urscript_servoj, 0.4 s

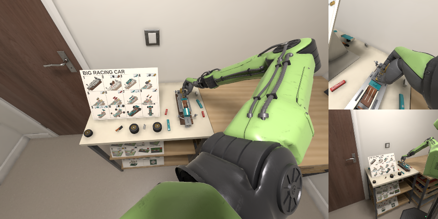R joints -45 101 91 -2 131, 481 -500 102, 20 29 -94, 91 -41 7, 14, tips 15 26 124, 15 66 126, 6 43 74, -10 40 66. Torso joints 702. Base. Head -38 52. Camera 109 -46 650, 49 -38 -79, -61 -79 0
servoj([-0.7894, 1.7682, 1.5898, -0.0356, 2.2882])
rq_move(219)
set_thumb([0.015, 0.026, 0.124])
set_index([0.015, 0.066, 0.126])
set_middle([0.006, 0.043, 0.074])
set_ring([-0.010, 0.040, 0.066])
set_torso([0.702])
set_base([0.000, 0.000, 0.0000])
set_head([-0.6619, 0.9086])

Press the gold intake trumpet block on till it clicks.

servoj([-0.8239, 1.8402, 1.5639, 0.0285, 2.0754])
rq_move(245)
set_thumb([0.015, 0.032, 0.124])
set_index([0.016, 0.057, 0.126])
set_ring([-0.010, 0.040, 0.065])
set_torso([0.704])
set_base([0.000, 0.000, 0.0003])
